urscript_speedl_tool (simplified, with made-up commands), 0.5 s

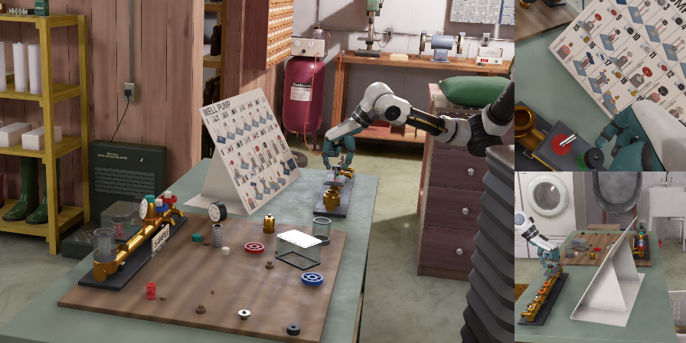R 246 492 1784, 1 100 1, -99 1 12, 16, tips 15 25 124, 15 69 125, 7 44 73, -10 40 63, -22 40 58. Base. Camera 1482, 1 28 96, 100 -4 0

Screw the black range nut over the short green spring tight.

speedl(in_tool([0.001, -0.001, -0.001, 0.01, -0.02, -1.67]), a=5)
rq_move(214)
set_thumb([0.000, 0.000, 0.000])
set_index([0.000, 0.000, 0.000])
set_middle([0.000, 0.001, 0.002])
set_ring([0.000, 0.000, 0.004])
set_little([0.002, -0.001, 0.002])
set_base([0.000, 0.000, 0.000])
